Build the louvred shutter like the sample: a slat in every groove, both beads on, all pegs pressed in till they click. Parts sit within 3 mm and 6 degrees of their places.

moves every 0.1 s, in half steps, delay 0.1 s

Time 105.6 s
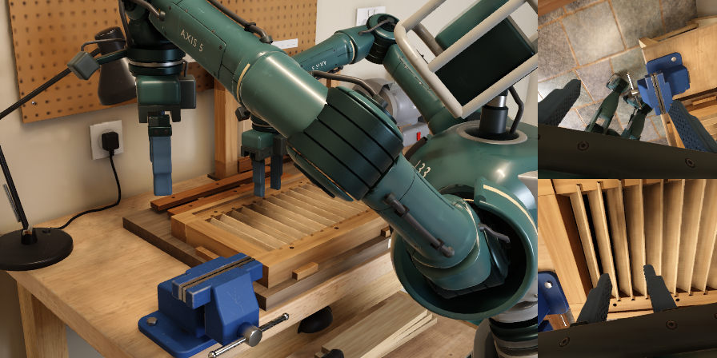C521 R501617548500600500566500575045e562548591 L467568437499600500481500598110e517542389

R487508540500538500500
R485508540500536500500e504514513
R485508538502536500500e501520516
R487508538502538500500
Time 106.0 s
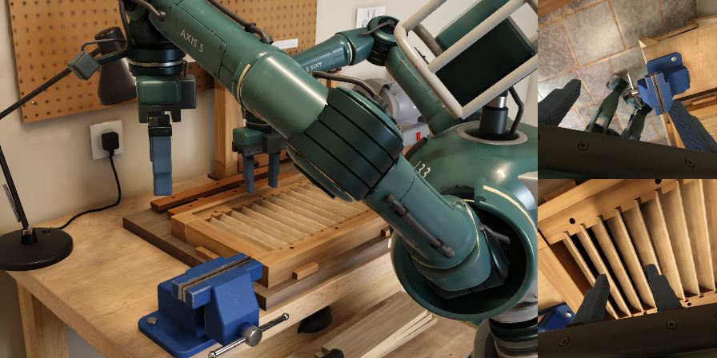C521 R498619557500600500585500553047e563549592 L467568437499600500481500598110e517542389

R487508538500538500500
R487510538500536500500e501524516
R485508538500538500500e501524516
R485508538500538500500
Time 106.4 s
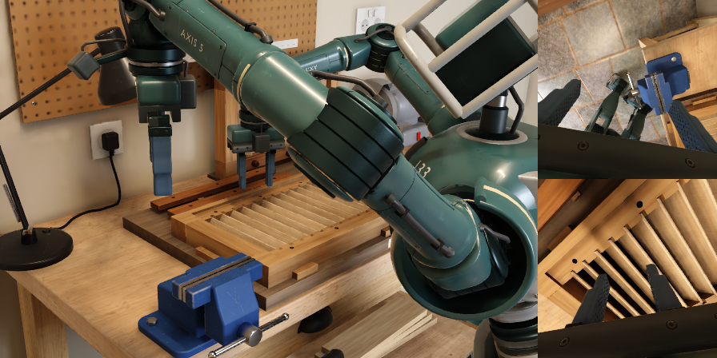C521 R495621565500600500596500526047e563553596 L467568437499600500481500598110e517542389

R488508536502536500500
R487508538502538500500e500522512
R487508538500538500500
R487510538500536500500
